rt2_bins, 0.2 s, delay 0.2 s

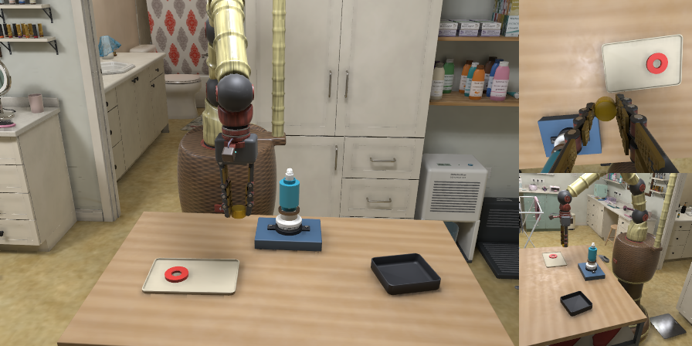R 643 87 1032, -2 0 -100, -10 -100 0, 34. Base. Camera 1662 164 1545, -92 -2 -39, -2 100 -1

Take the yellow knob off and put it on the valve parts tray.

0 148 110 104 127 128 118 209 128 128 128
